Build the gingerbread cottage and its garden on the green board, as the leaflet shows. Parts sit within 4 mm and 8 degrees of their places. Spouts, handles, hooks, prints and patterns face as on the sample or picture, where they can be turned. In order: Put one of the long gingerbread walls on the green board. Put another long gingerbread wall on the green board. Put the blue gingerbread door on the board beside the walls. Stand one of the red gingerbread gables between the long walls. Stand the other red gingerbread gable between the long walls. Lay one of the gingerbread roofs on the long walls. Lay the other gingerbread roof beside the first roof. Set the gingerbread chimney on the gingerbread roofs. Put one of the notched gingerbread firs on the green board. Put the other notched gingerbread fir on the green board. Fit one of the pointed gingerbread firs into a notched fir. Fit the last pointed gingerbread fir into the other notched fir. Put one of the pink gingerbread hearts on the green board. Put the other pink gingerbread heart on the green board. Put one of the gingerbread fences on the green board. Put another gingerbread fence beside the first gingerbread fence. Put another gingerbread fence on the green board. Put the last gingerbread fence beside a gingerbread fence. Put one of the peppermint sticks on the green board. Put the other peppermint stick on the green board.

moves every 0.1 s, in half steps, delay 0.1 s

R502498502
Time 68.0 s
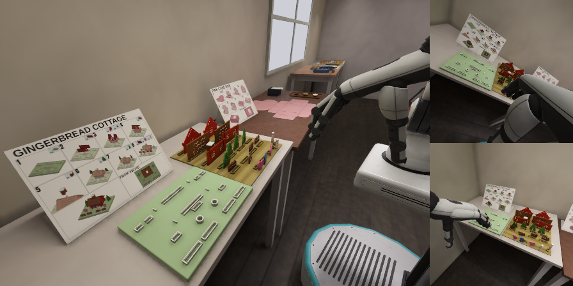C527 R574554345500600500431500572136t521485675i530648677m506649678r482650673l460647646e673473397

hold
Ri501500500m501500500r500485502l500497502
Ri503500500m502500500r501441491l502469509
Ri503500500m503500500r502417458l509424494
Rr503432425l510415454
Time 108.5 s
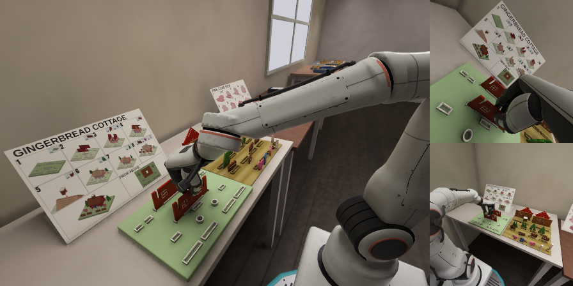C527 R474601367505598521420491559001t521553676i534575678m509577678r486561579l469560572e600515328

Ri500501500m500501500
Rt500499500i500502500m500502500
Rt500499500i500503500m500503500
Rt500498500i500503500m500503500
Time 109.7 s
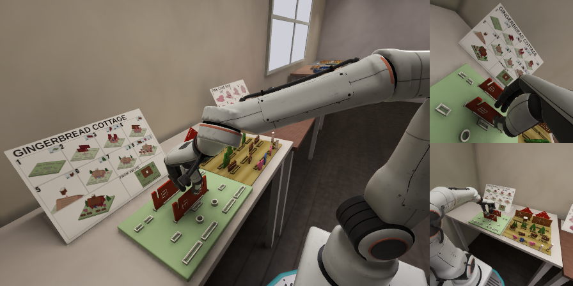C527 R474596367505598522420491559018t521546677i534586679m509586678r486558591l469557581e602516328

R530432541498498502500r500499502l501500502
R547452565496496501500l500499502
R557476578493494503500l500499501
R562496583493494503500
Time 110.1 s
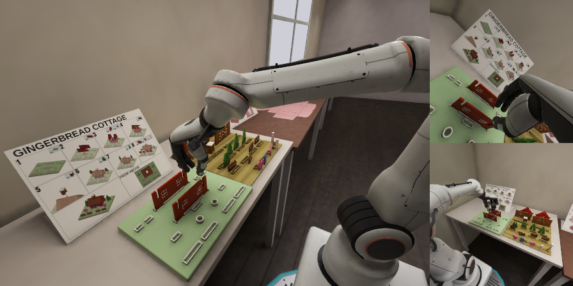C527 R481583378504598519419492558022t521545677i534588678m509588678r486557594l469556584e610517323

R564508583495496503500l501500501
R566510582495496503500
R570510576495496503500
R572510573498494502500
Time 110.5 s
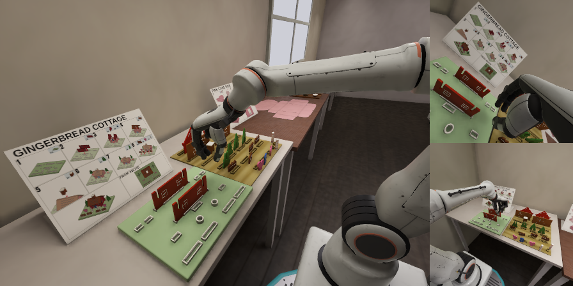C527 R495585395500599514417493555022t521545677i534588678m509588678r486557594l470556585e610519313

R577510572498494502500
R578512566496496501500
R583512561496496501500
R586510555496494501500
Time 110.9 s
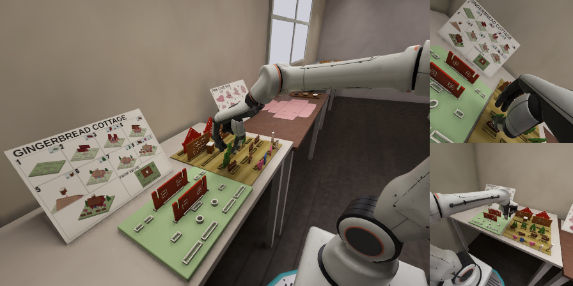C527 R511587410498599510415493551022t521545677i534588678m509588678r486557594l470556585e603519307

R591510550496494501500
R590512546496496501500
R591518544494496499500
R589524544494494499500
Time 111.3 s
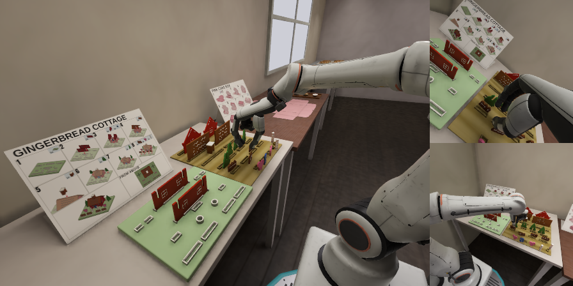C527 R531589421494600507413492548022t521545677i534588678m509588678r486557594l470556585e594517308

R579530540496494499500
R565534532496496499500
R543534519
R522530511
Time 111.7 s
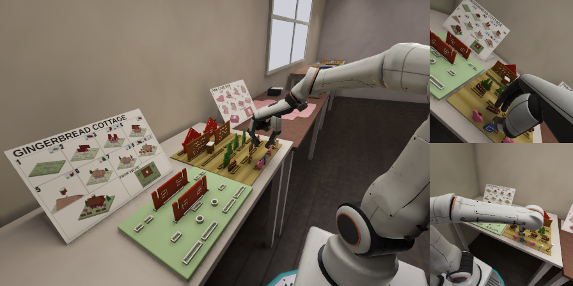C527 R547596429493600503411492545022t521545677i534588678m509588678r486557594l470556585e589516316

R508520502
R502510498498500498500
R500504498
R500502500
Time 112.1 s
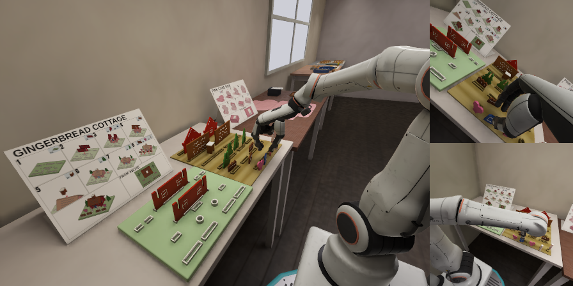C527 R549600429494600502411493545022t521545677i534588678m509588678r486557594l470556585e589515317

hold
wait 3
R498500500
hold
hold
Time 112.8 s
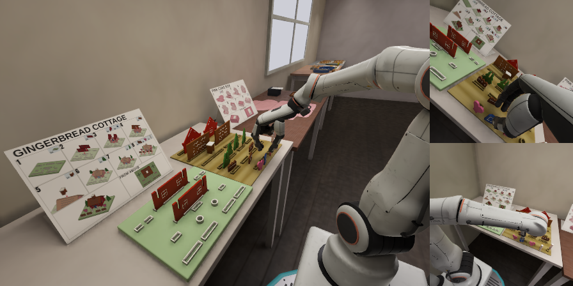C527 R549600430494600502411494545022t521545677i534588678m509588678r486557594l470556585e589515317

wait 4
R500508498500496500500
R502518498502492500500
R502532500502492500500
R502540500
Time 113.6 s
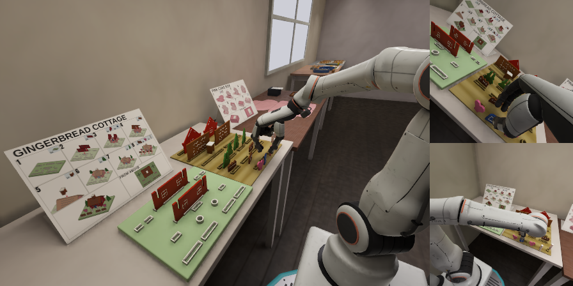C527 R549603429494600503409493542022t521545677i534588678m509588678r486557594l470556585e589515319

R500534500
R500522498t500503500i500498500m500497500
R500510500t500505500i500496500m500495500
R500504500t500505500m500495500
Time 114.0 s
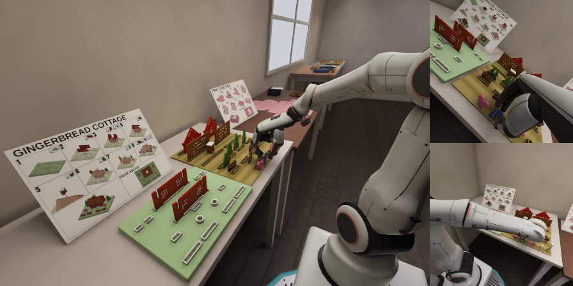C527 R549609429494600503409493541019t521546677i534587678m509586678r486557594l470556585e589515321

R500502500t500505500i500496500m500495500
Rt500505500i500496500m500495500
Rt500505500i500496500m500495500
Rt500505500i500496500m500495500
